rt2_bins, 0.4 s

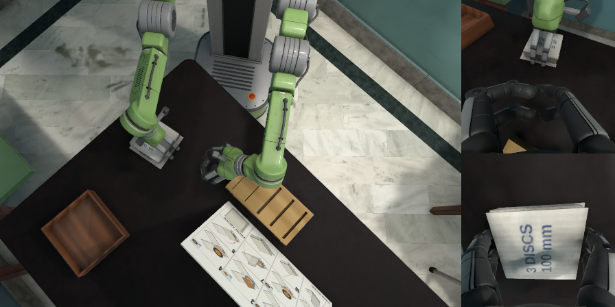R 594 -172 862, -2 -4 -100, 43 90 -5, 126, tips 19 -78 145, 18 77 144, -18 80 143, -18 -77 145. L 645 18 951, -11 -72 -68, -99 15 0, 0, tips 0 0 147, 18 -11 108, -18 -11 108, -18 11 108. Base. Camera 810 119 1951, -19 -3 -98, -18 98 1

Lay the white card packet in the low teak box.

0 128 128 132 128 128 128 0 128 128 128 128 127 129 128 127 128 128 128 128 128 128 128 128 128 128 255 128 128 128 128 128 128 128 128 128 128 128 128 128 128 128
